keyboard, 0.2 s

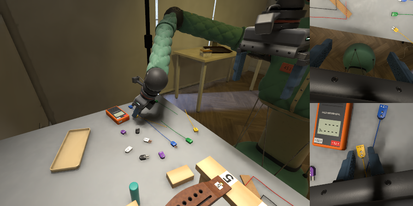R -90 393 595, -44 87 24, 47 0 88, 26. L 247 150 346, 0 100 0, -46 0 89, 110. Camera 417, -1 50 87, 100 2 0

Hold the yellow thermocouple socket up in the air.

R> a3 f4 w2 x3
